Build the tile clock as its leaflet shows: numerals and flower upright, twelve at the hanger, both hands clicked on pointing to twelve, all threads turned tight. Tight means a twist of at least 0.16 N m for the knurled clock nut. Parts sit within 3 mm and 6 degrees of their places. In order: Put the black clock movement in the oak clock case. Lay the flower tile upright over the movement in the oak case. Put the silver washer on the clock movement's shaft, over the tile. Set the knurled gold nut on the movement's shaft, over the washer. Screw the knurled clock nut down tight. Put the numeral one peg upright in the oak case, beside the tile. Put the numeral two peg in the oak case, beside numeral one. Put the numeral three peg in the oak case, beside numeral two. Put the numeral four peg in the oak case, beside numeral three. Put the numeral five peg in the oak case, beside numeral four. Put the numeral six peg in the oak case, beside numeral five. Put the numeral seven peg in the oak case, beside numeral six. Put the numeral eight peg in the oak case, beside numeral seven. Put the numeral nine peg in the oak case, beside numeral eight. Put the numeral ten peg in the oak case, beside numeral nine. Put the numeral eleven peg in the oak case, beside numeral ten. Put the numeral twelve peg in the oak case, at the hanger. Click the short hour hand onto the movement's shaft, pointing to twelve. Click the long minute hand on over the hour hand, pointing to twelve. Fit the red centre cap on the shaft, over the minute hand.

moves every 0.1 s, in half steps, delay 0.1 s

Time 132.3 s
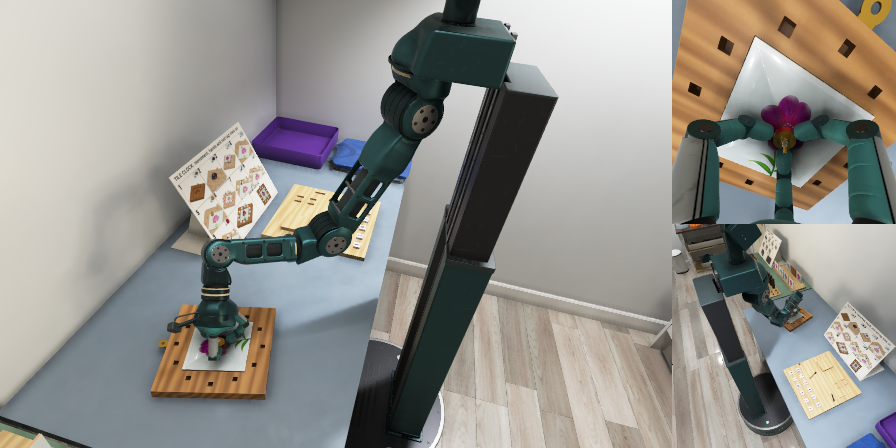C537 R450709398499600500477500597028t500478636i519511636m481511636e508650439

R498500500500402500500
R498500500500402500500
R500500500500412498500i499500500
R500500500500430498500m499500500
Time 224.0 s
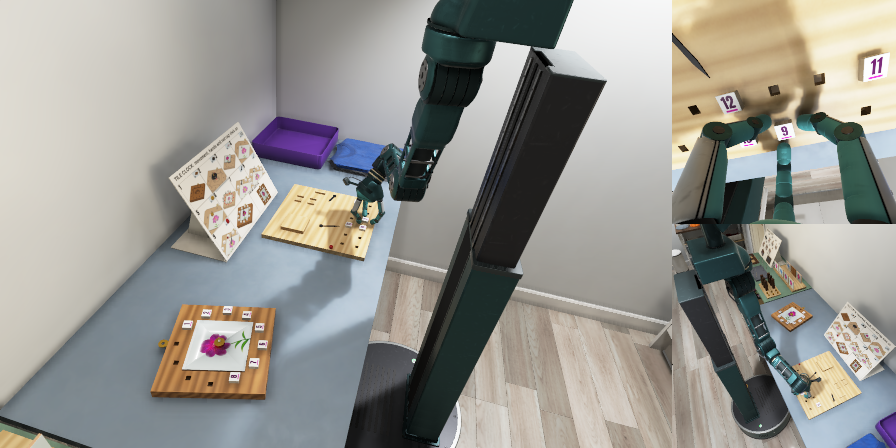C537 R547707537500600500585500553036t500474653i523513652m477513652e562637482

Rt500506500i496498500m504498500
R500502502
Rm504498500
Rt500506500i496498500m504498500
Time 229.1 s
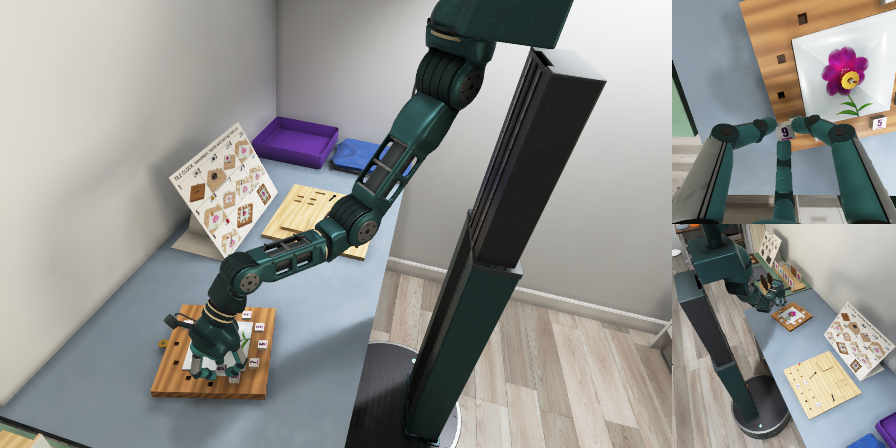C537 R458693371500600501568499573022t500481653i517510652m484509652e522626422

R500500500i492492495m508493495
Ri492492495m508493495
Ri492492495m508493495
Ri492492496m508493496 B507500500
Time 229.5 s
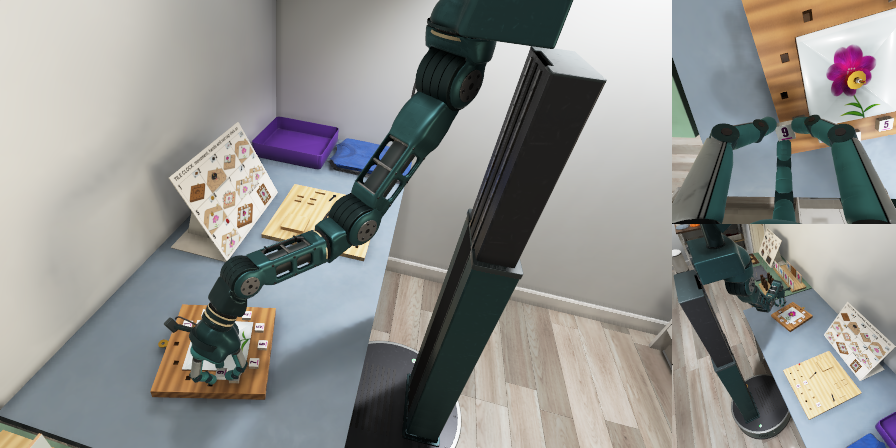C537 R458694371500600500568500573021t500481653i516509652m484509652e522626422

Ri492492496m508493496 B518500500
Ri492492496m508493496 B523500499
Ri492492495m508492495 B516500499
Ri492492495m508492495
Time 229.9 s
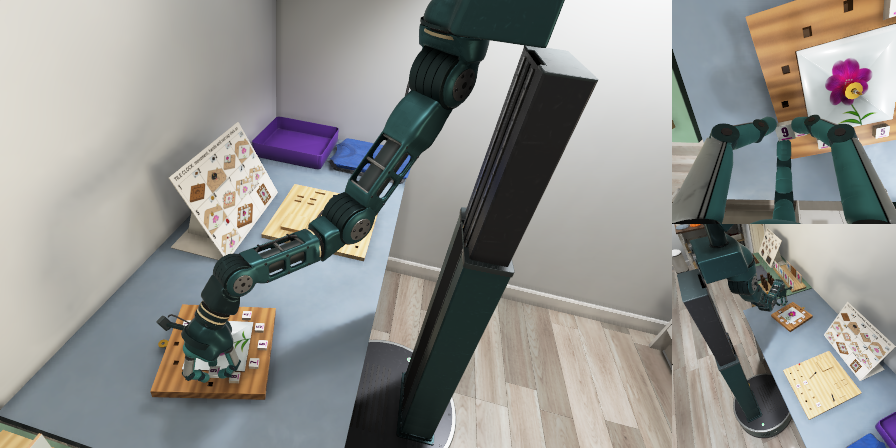C537 R451694372500600500568500573022t500481653i517510652m484510652e515627424

Ri492492495m508492495
Ri492492496m508493496
Ri492492496m508493496
Ri492492496m508493496
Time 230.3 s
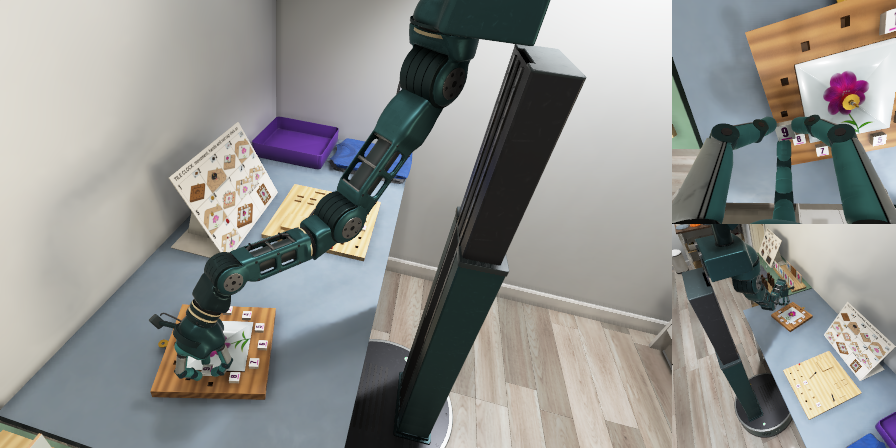C537 R451693372499600500568500573022t500481653i516510652m484509652e515626424

Ri492492495m508492495
Ri492492495m508492495
Ri492492495m508492495
Ri492492496m508493496
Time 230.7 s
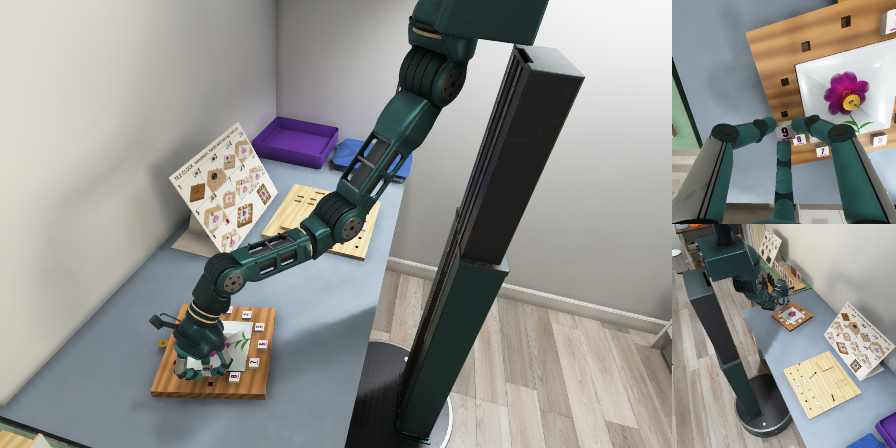C537 R450694373500600500568500573021t500481653i516509652m484509652e515627424

Ri492492496m508493496
R500510500i492492496m508493496
R498524500i492492495m508492495
R500532502i492492495m508492495
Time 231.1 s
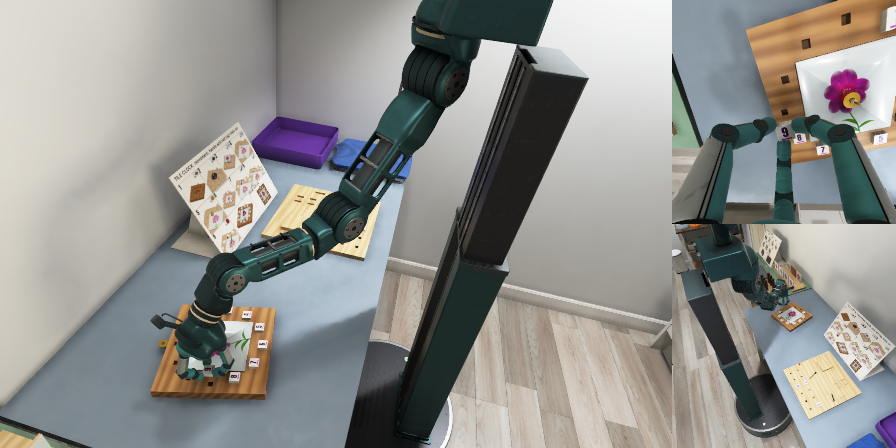C537 R450695372500600500568500573022t500481653i516510652m484509652e515626424

R502532502i492492495m508492496
R502524500i492492495m508493496
Ri492492495m508493496
Ri492492496m508492496
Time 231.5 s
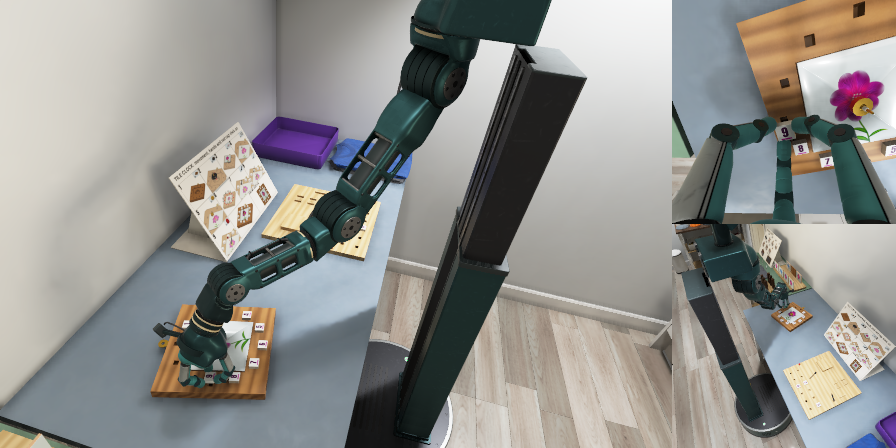C537 R451701372500600500568500573022t500481653i516509652m483510652e514625423

Ri493492496m508492496
R500500502i493492496m508492496
R500502502i492492495m508492495
R498506500500498500500i492492495m508492495
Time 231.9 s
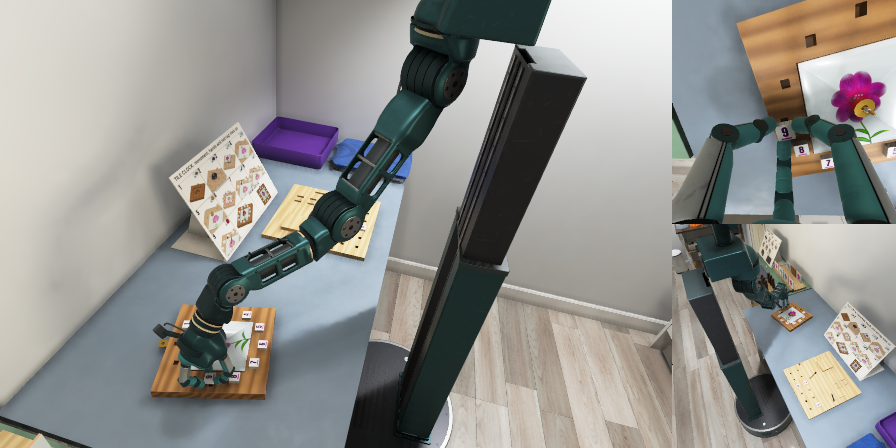C537 R450701373500600500568500573022t500481653i516510652m484509652e514625423

R498514500i492492495m508492495
R498524500i493492496m507492496
R500522500i493492496m507492496
Rt500511495i493492496m507492496
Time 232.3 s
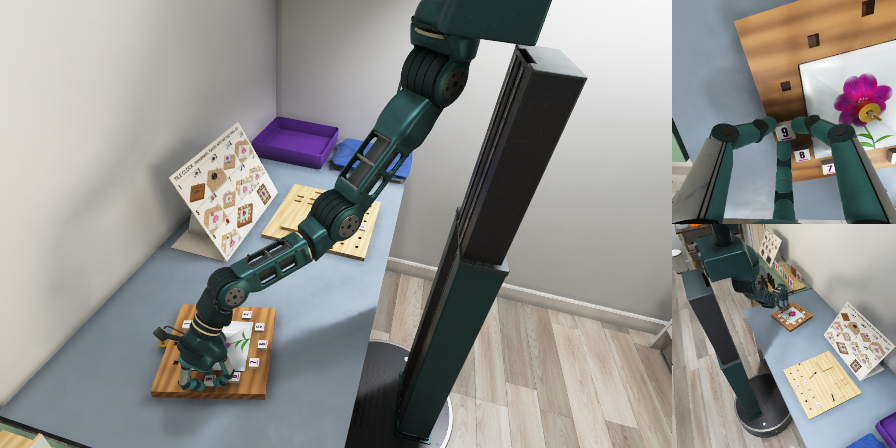C537 R450705373500600500567500574021t500481653i516509652m484509652e512624422

Ri493492496m507492496
R500502502i492492496m507492496
Ri492492496m507492496
Rt500510496i493492496m507493496
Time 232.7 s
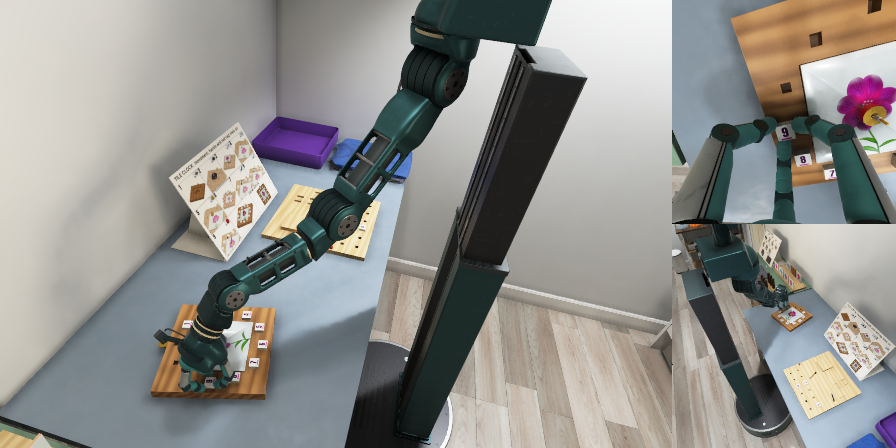C537 R450705373500600500567500574022t500481653i517510652m484509652e512624422

Rt500505498i496496498m503496498
R500500500t500499500i500500499m500500501
Ri501501500m499500500
R500498500t500498500i501501500m499501500
Rt500498500i502501500m498501499
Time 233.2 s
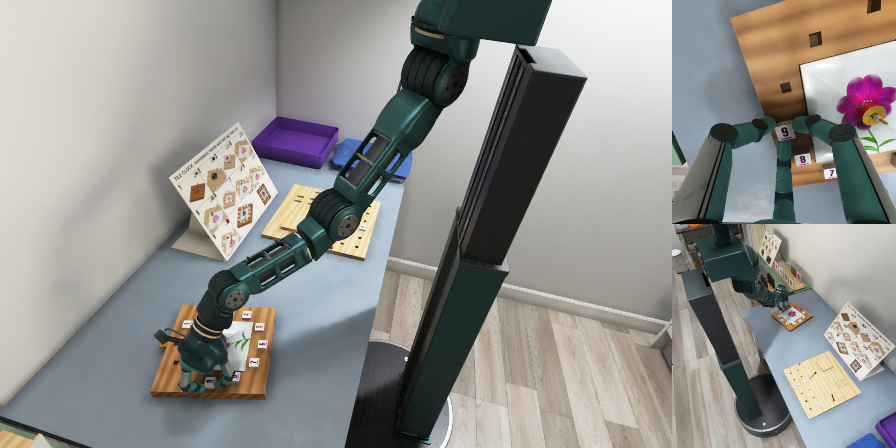C537 R450705373500600500567500574025t500479653i518510652m482510653e512624422

R500496500t500497500i503502500m497502500
R498484502t500495500i504502500m496502500
R499464506
R500456536500502500500m498501500
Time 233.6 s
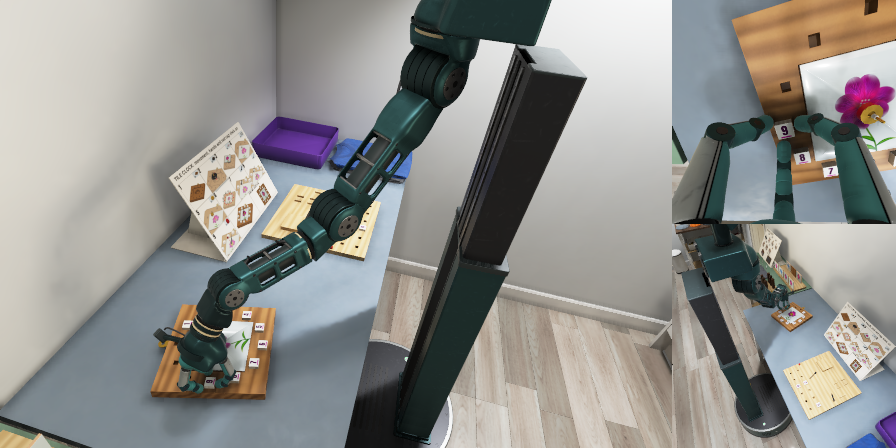C537 R450702373500600500567500574033t500474653i521512652m479512652e514625423

R500460581500504500500t500500499
R504472612500508498500
R510488628500508498500
R518498633500508500500
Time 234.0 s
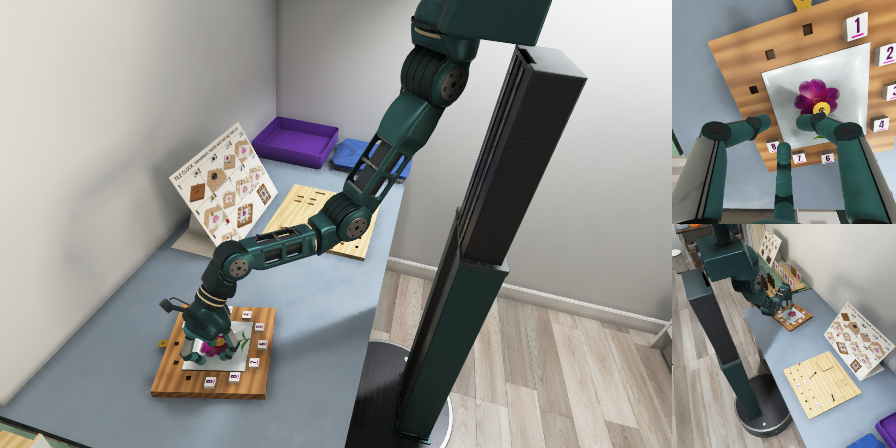C537 R451695391500600500570500571035t500474652i522513652m478513652e523634437

R528502632502510500500i501500500
R536502627502510498500
R544502626502508498500
R549502623502508500500
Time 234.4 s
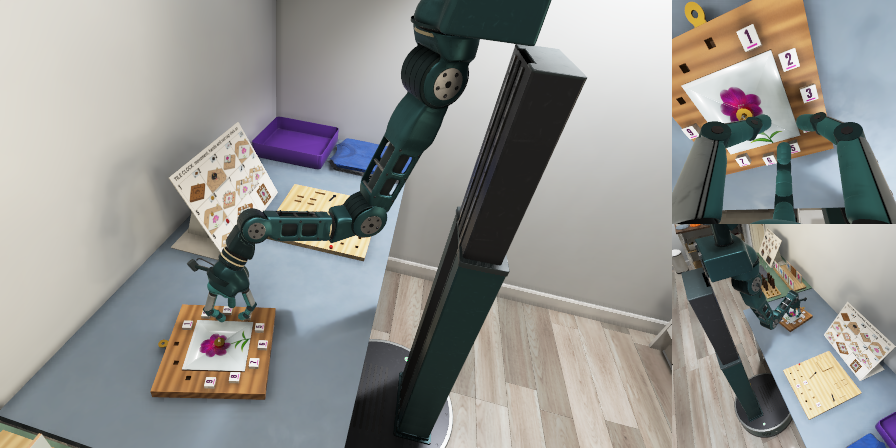C537 R457695419500600499575501566036t500474652i523513652m478513652e536640449

R555502620502508500500
R561502617500508500500
R567502615500508498500
R570502612502506498500
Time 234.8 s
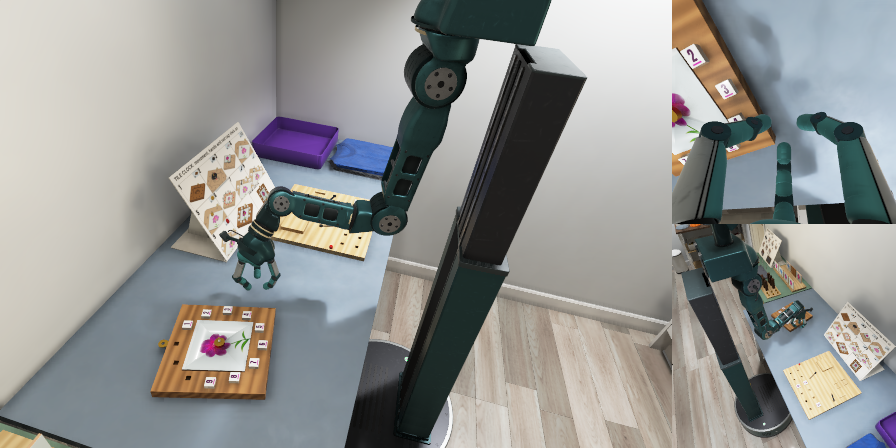C537 R470695445499600499579501562036t500474652i523513652m478513652e552643454

R572500610502506500500
R576500607502508500500
R582502605502508498500
R583502603502506498500
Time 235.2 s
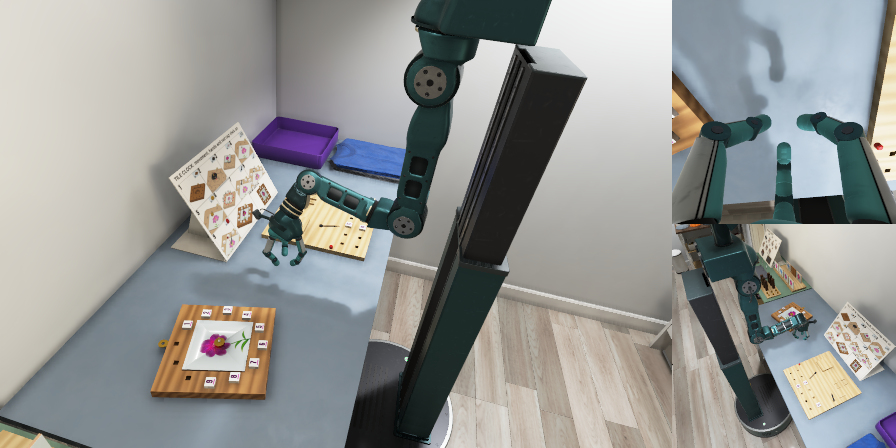C537 R486695469499600499582501557036t500474652i523513652m478513652e561642450

R585502600502506498500
R589502598502506498500
R590502596502506498500
R592502595502506498500
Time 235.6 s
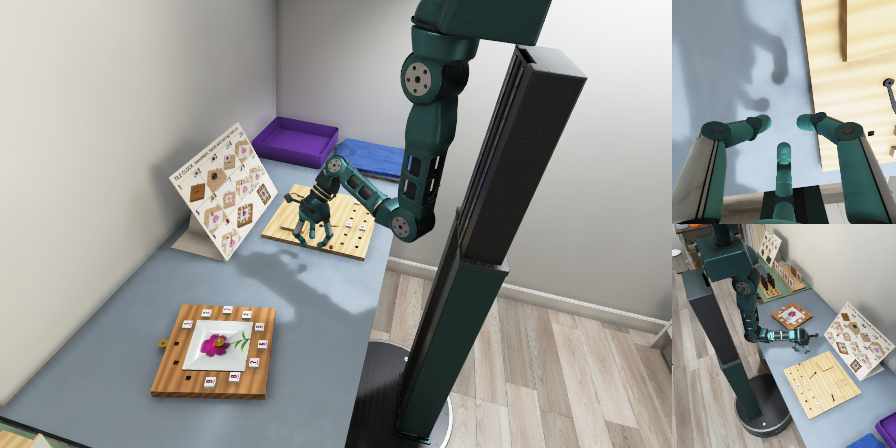C537 R506695491499600499585502553036t500474652i523513652m478513652e559642448

R594502595501506496500
R596504593503508496500
R598506591506510497500
R595514583506508497500
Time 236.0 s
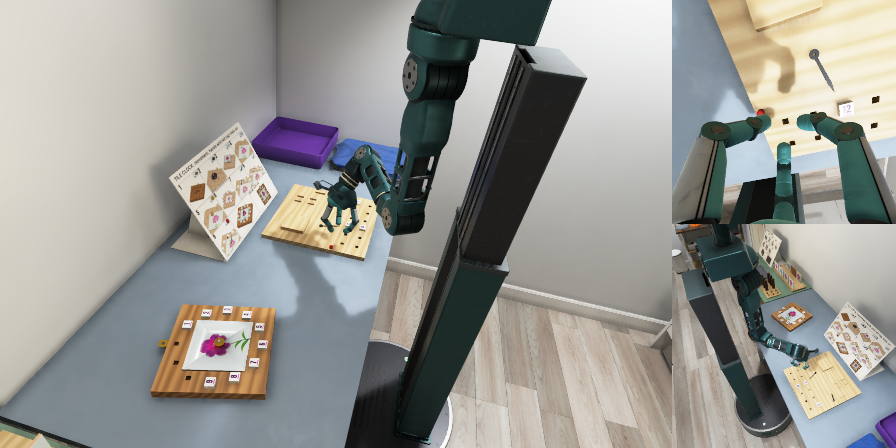C537 R526695510499600500587501549036t500474652i523513652m478513652e555643456

R586524574501504496500
R563532555498500496500
R534536532
R514538514
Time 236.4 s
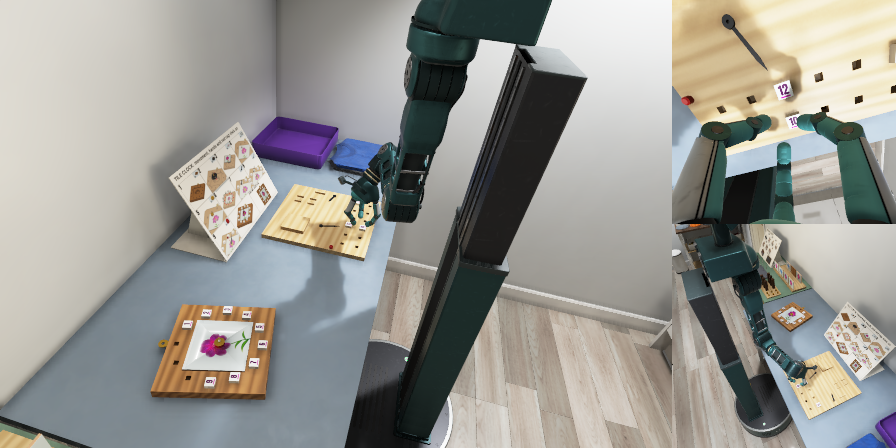C537 R543701524500600500589500547036t500474652i523513652m478513652e556642467

R504536503500500500500
R502526500
hold
hold
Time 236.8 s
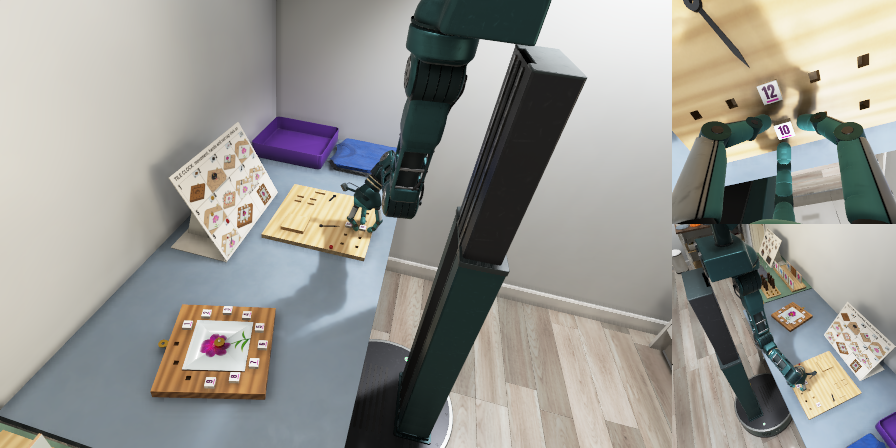C537 R544707525500600500588500547035t500474652i523513652m478513652e556641468

hold
Rt500502500i498499500m502499500
Rt500504500i496498500m504498500
R498502500
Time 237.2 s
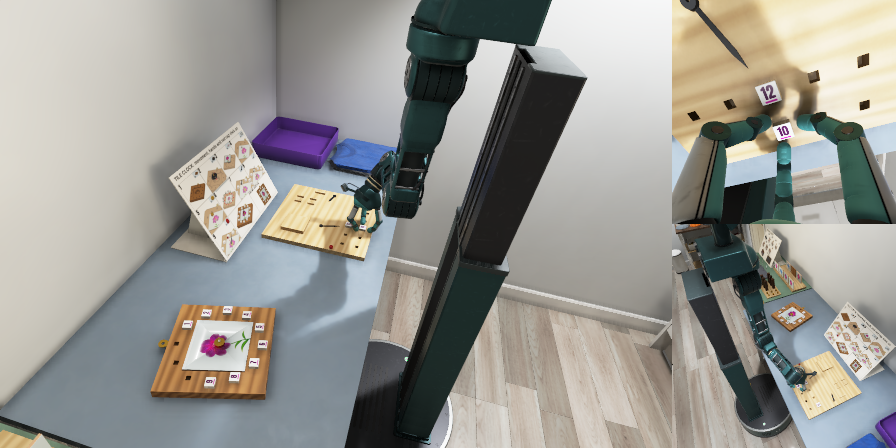C537 R544707525500600500588500547034t500475652i522513652m478512652e556641468

Rt500504500i496498500m504498500
Rt500504500i496498500m504498500
Rt500502500i496498500
Rt500499500i496498500m499500500
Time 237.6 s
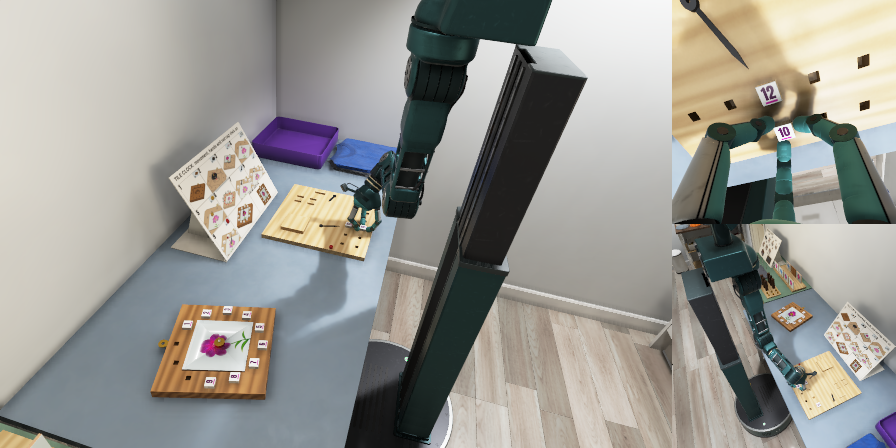C537 R543707525500600500588500547025t500479652i517510652m482510652e556641468

Rt500501500i499500500m501500500
Rt500505498i496498498m505497498
Rt500508497i493496496m509494496
Rt500509496i490494494m511493494
Ri491495495
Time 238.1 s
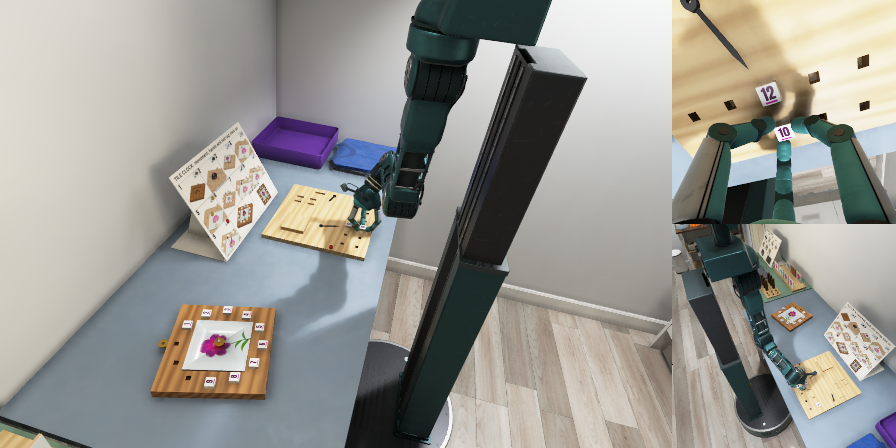C537 R543707525500600500588500547022t500480652i515509652m483510652e556641468

Rm510494495
Ri492495496
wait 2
R500476500
R498448498502502498500
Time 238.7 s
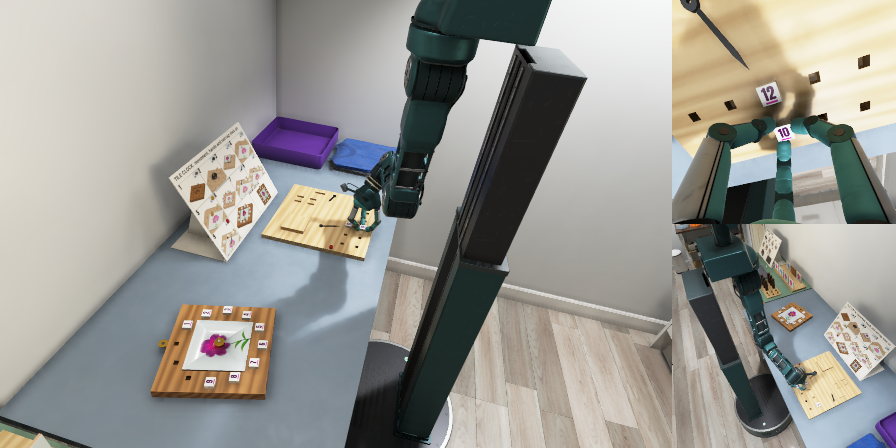C537 R543707525500600500588500547021t500480652i515509651m483510652e556641468

R487424490514510496500
R471408477526518495500
R446412456520514500500
R420428439508502503500
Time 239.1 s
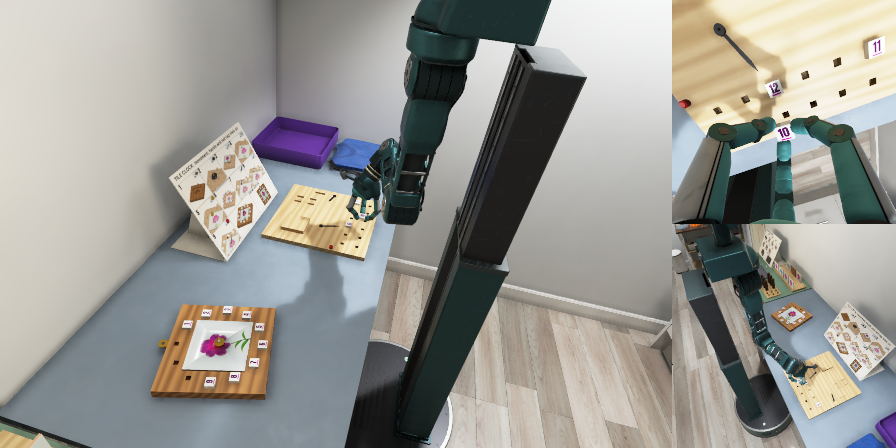C537 R539689522503599512592493538021t500480652i515509651m483510652e555643455

R405454431495492505500
R396478428482484504500m509493495
R394492424480482502500m509493495
R395498418482482500500m509493496
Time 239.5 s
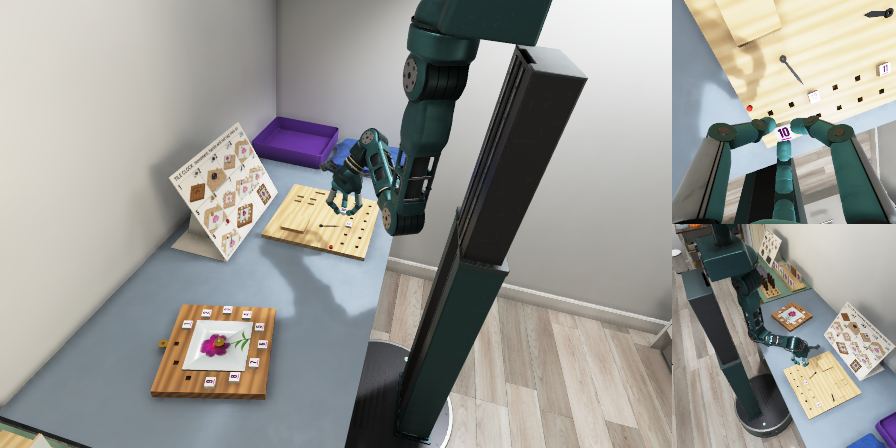C537 R518681507500600507589497545021t500480652i515509651m483510652e556643452

R397500414488488499500m509493496
R396500410496492500500m509493495
R398500408498494502500m510492495
R402502407498496502500m510492495
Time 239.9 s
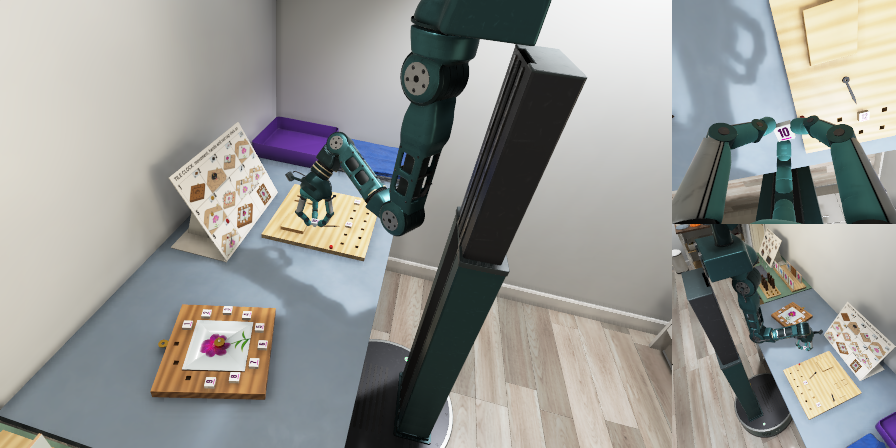C537 R496680488502600501585498553021t500480652i515509651m483510652e555643454

R404502407498496502500m509492495
R406500405499494504500t500509497m509492495
R409500400499494504500m509492495
R413500396498494502500m509492495
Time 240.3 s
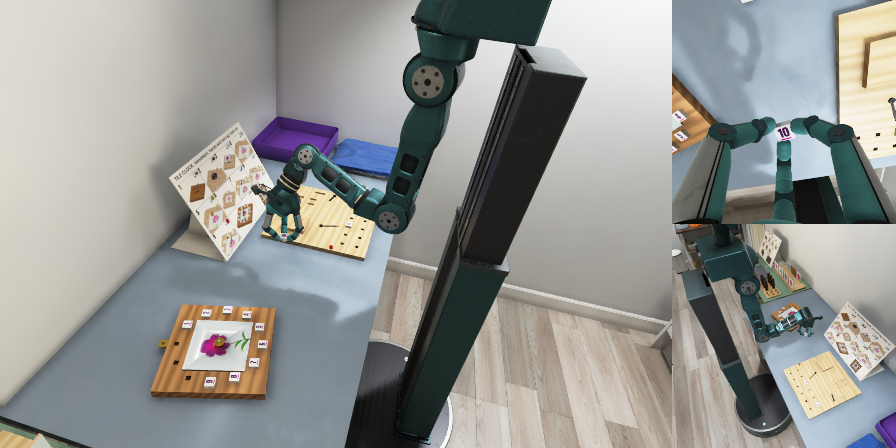C537 R475681468501600501583499556021t500480652i515509651m483510652e547642456

R414500394m509492495
R418500391498496502500i493495497m509492495
R424500389498494502500i493495497m509492495
R429500386498492502500i492495497m509492495
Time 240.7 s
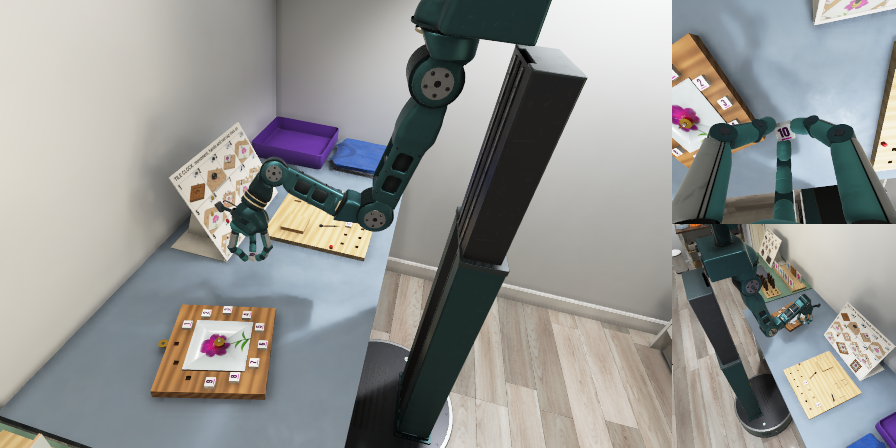C537 R457681444501600501581499559021t500480652i515509651m483510652e533640453

R435500381498492502500i492495496m509492495
R441500378498494502500i492495496m509492495
R450500373500494502500i492495496m509492495
R458500372500494502500m509492495
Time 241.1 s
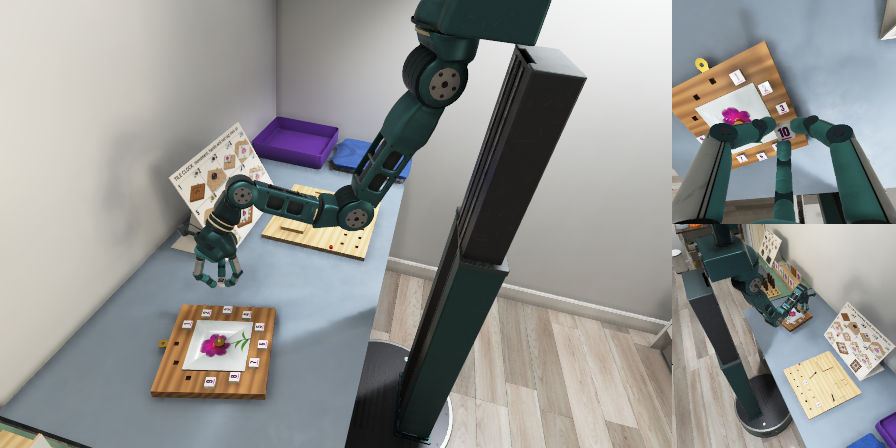C537 R444681419501600500578499563021t500480652i515509652m483510652e519634443

R468500369498492502500m509492495
R476500368498492500500m509492495
R487504377498494500500m509491495
R494512388498494502500t500509496i493495496m509491495
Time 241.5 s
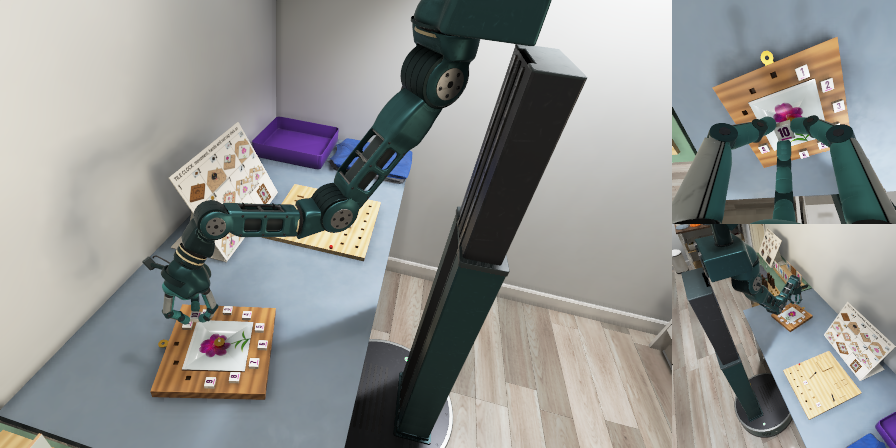C537 R437681391501600500575499567021t500480652i515509652m483510652e508624429

R500522421i493495496m509491495
R503528455i493495496m509491495
R502520482498498500500i493495496m509491495
R500506496m509491495
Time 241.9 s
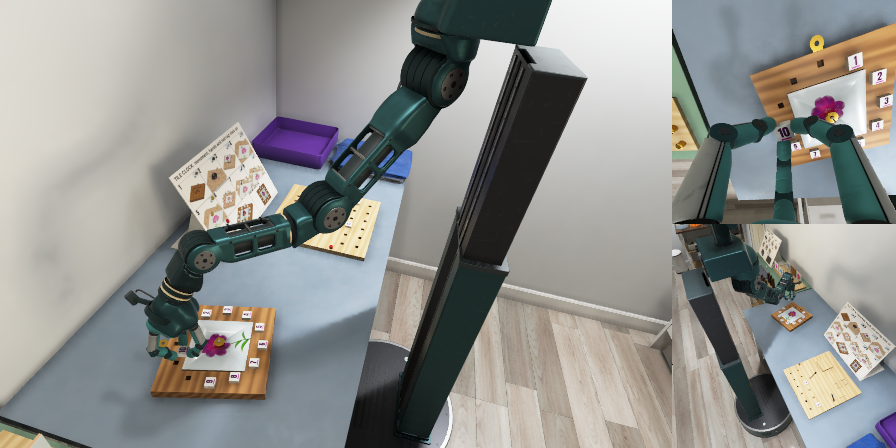C537 R437686376501600500573499568021t500480652i515509652m483510652e505619422

Ri493495497m509491495
R500500502500500502500i493495497m509491495
R500500500i493495497m509491495
Ri493495496m509491495
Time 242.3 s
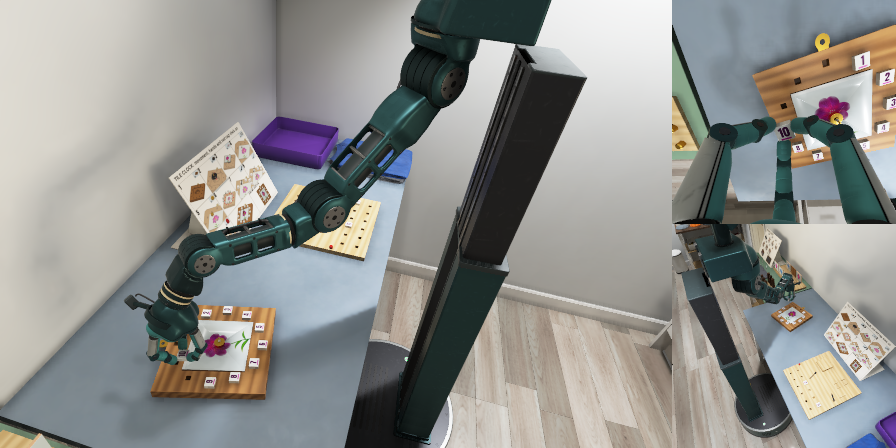C537 R437686376500600500573500569021t500480652i515509652m483510652e506620423

Ri493495496m509491495
R500508500i493495496m509491495e498508498
R500524500i493495497m509491495e498522498
R500540500i493495497m509491495e498534498
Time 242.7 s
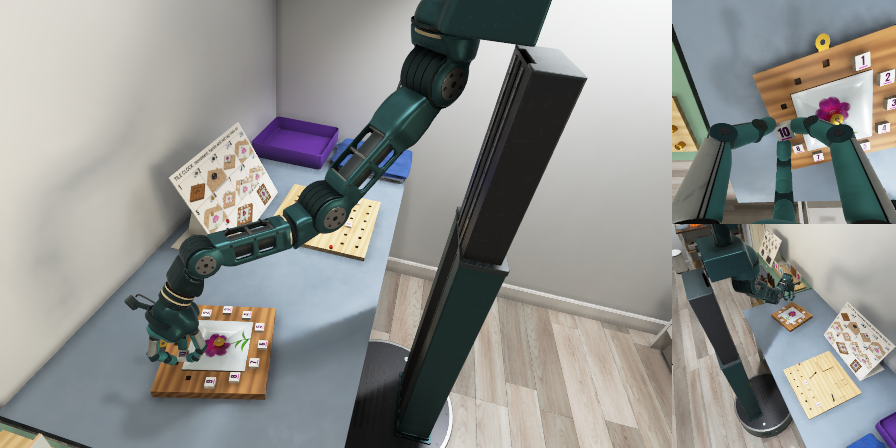C537 R437688376500600500573500569021t500480652i515509652m483510652e506622423

R500548500i493495497m509491495e498538498
R500546500m509491495e498538498
R500540500i493495496m509491495e498538500
R500532500i493495496m509491495e500540500
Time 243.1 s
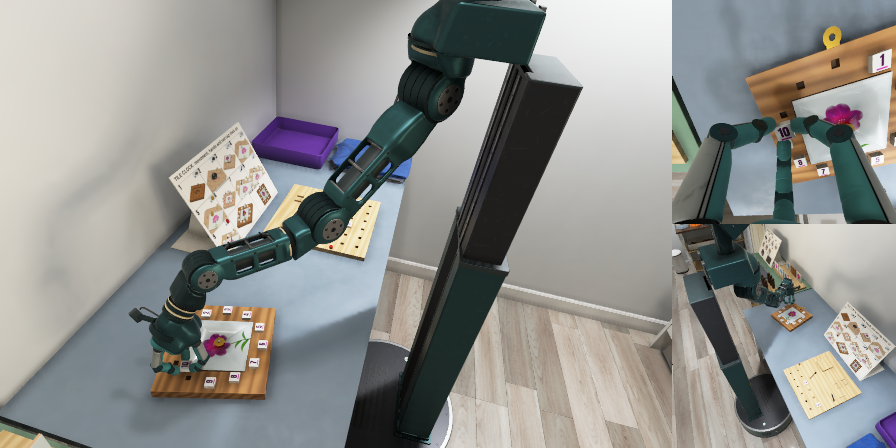C537 R437698376500600500573500569021t500480652i515509652m483510652e505630422

R500518500i493495496m509491495e502536502
Ri493495497m509491495
Ri493495497m509491495
Ri493495497m509491495
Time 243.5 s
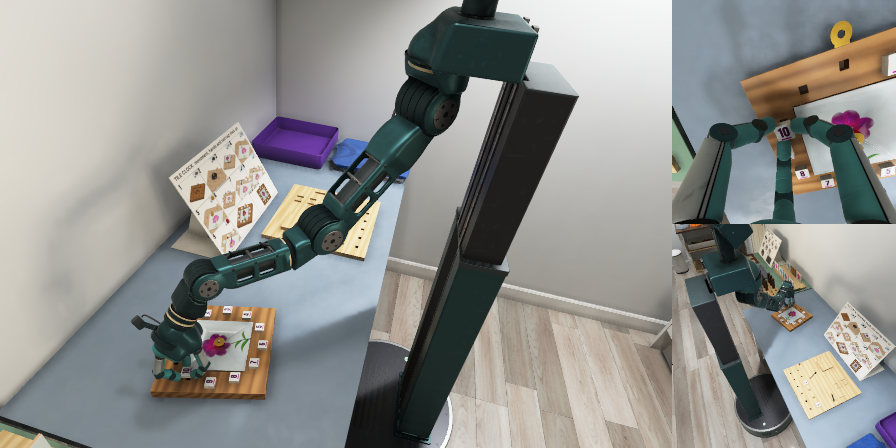C537 R437701376500600500573500569021t500480652i515509652m483510652e506634423

Rm509491495
Rm509491495
R500504500i493495496m509491495
R502508500i493495496m509491495
R502512500m509491495
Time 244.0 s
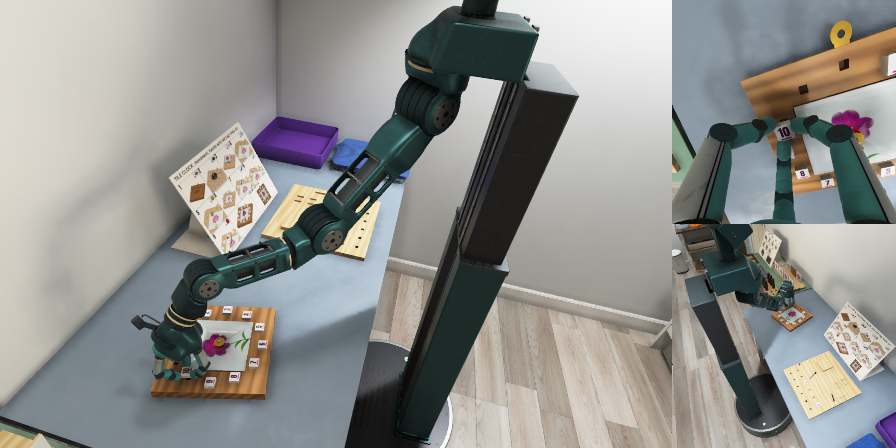C537 R437702376500600500573500569021t500480652i515509652m483510652e506634422

R502520500i494495497m509491495
R500516500i494495497m509491495
Ri494495497m509491495
Ri494495497m509491495
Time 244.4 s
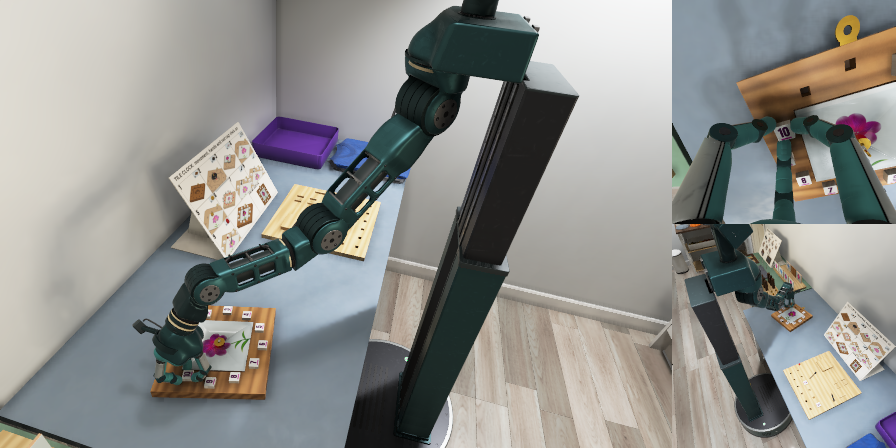C537 R437705376500600500573500569021t500480652i515509652m484510652e505634422

Ri494495497m509491495
Ri494495497m508491495
Rt500504499i497498499m504496498
Rt500499500i501500500m500500501
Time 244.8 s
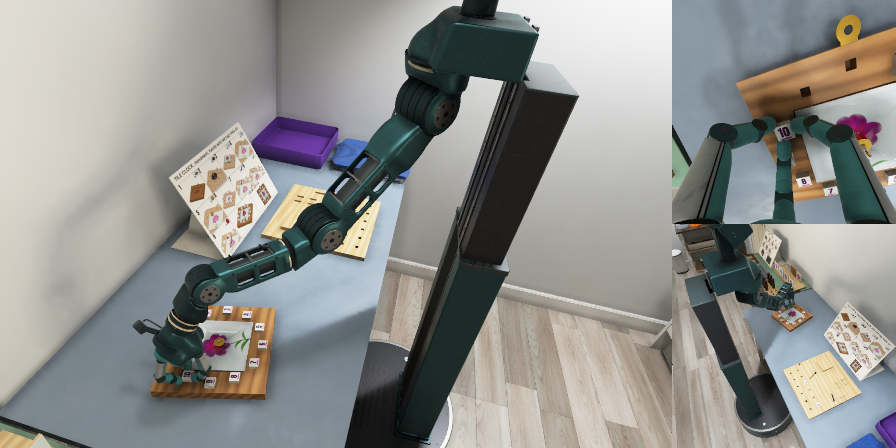C537 R437705376500600500573500569021t500480652i515509652m483510652e505634422

R500498500m499501500
Rt500499500i501501500
R500496500t500498500i502501500m498501499
R500496500t500497500i503502500m497502500
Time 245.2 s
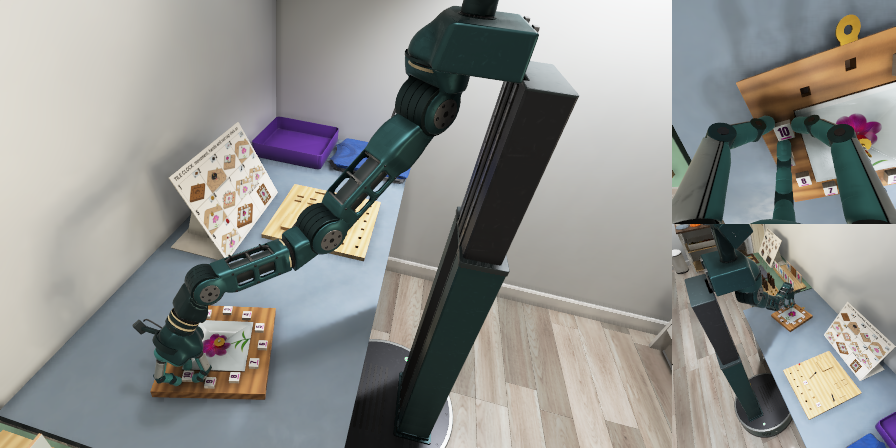C537 R437704376500600500573500569025t500478653i517510652m482510652e505634422

R500484504t500496500i505503500m496502500
R501464508
R507456537500502500500i503502500m498501500
R514460581500504500500
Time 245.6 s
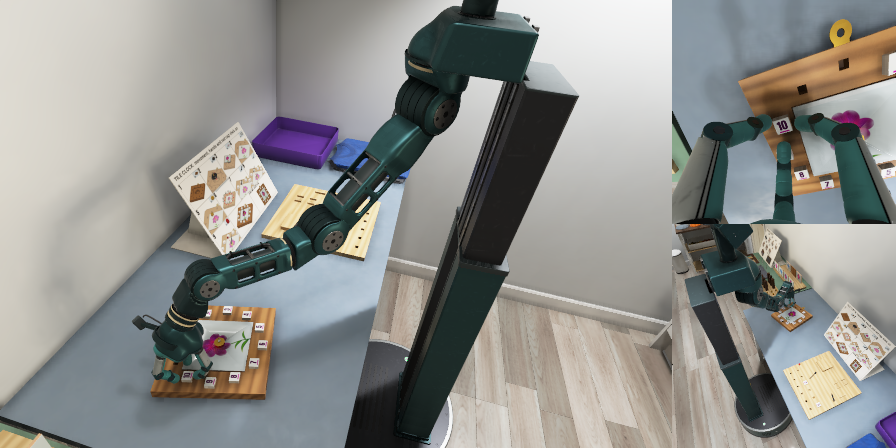C537 R438699377500600500573500569034t500474653i521512652m478513652e508637425

R522474616500504498500
R526488630502506498500
R530498631502506498500
R532500631502506498500
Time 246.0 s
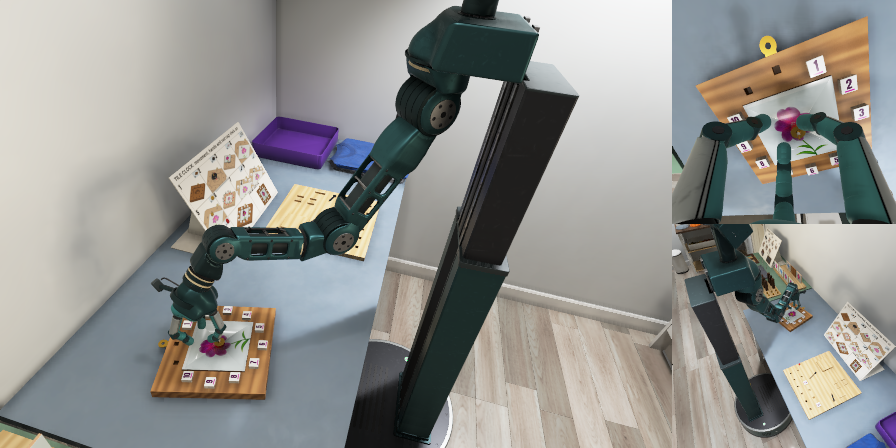C537 R443694402500600500575500566036t500473653i522513652m478513652e518648440

R536502631502506500500
R540502630502506500500
R544502630500506498500
R546502627500506498500
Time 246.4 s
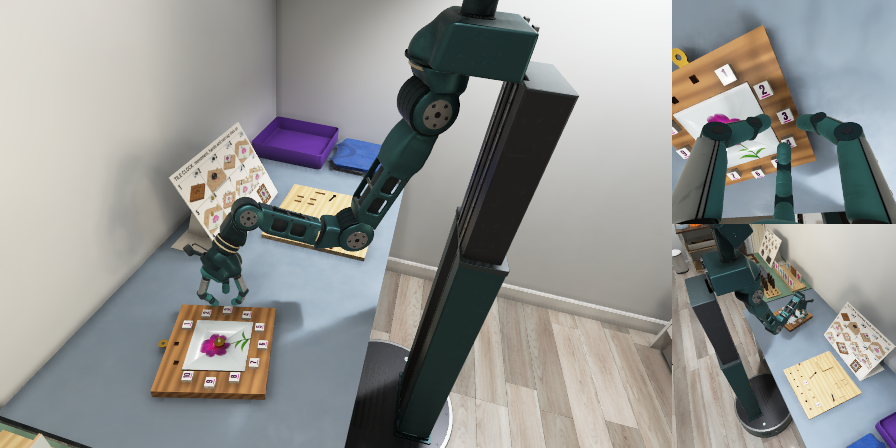C537 R451694430499600500578501562036t500473653i523513652m478513652e530654451

R550502625
R553502622502504500500
R555502622502506498500
R557500622502506498500
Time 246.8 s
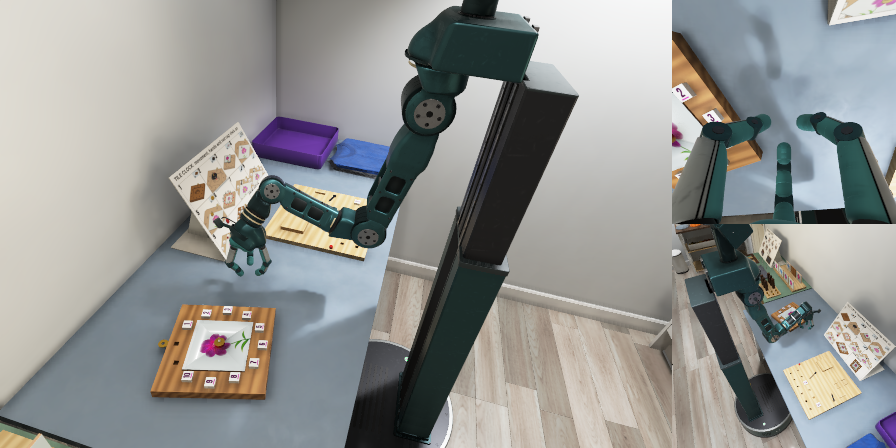C537 R462694458499600499581501559036t500473653i523513652m478513652e540656457

R561500621502506498500
R563502619502506498500
R567502617502506498500
R569502616502506500500
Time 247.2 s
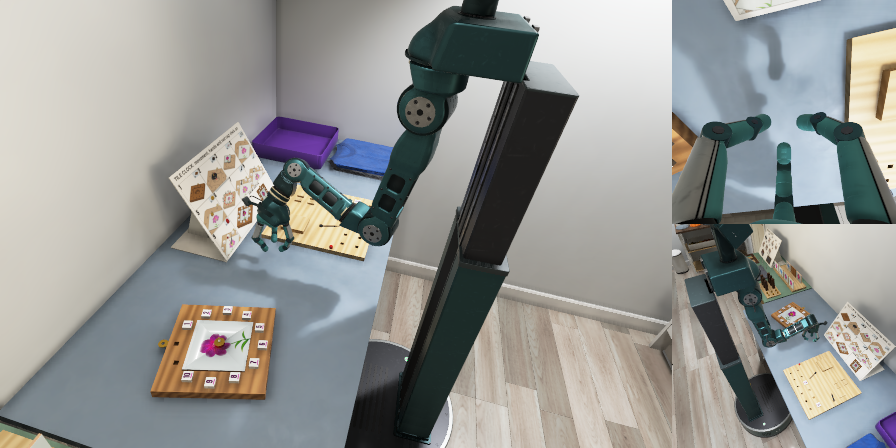C537 R476694484500600500583500556036t500473653i523513652m478513652e545656461

R573500616502506500500
R575500614502506498500
R576502611
R578502611500504498500
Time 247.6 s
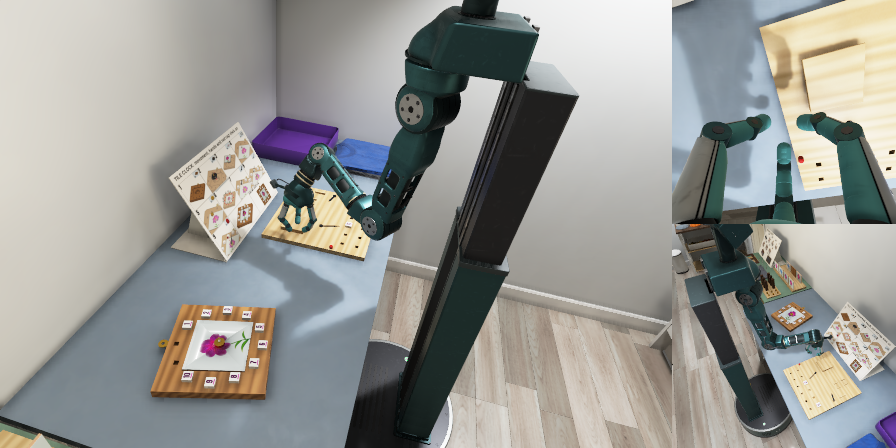C537 R492694508500600500585500552036t500473653i523513652m478513652e545656468

R580500609502508500500
R582500607506512501500
R585500604510514501500
R589500602510516499500
